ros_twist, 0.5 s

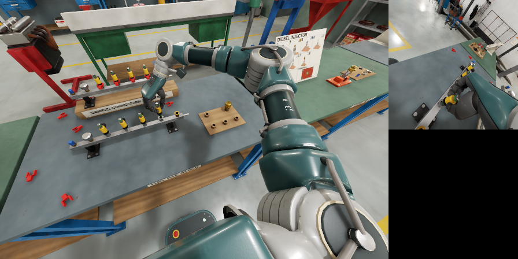R 564 -37 153, -1 -2 -100, -27 96 -1, 12, tips 14 32 124, 24 58 125, 6 59 125, -10 43 56, -22 42 51. Base. Camera 123 -31 553, 55 -22 -80, -37 -93 0

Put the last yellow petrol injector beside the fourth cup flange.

twist: {linear: {x: 0.001, y: 0.004, z: -0.042}, angular: {x: -0.03, y: -0.07, z: 0.02}}
gripper: {position: 0.000}
thumb: {thumb_x: 0.000, thumb_y: 0.000, thumb_z: 0.000}
index: {index_x: 0.000, index_y: 0.000, index_z: 0.000}
middle: {middle_x: 0.000, middle_y: 0.000, middle_z: 0.000}
ring: {ring_x: 0.000, ring_y: 0.000, ring_z: 0.000}
little: {little_x: 0.000, little_y: 0.000, little_z: 0.000}
cmd_vel: {linear: {x: 0.000, y: 0.000}, angular: {z: 0.000}}
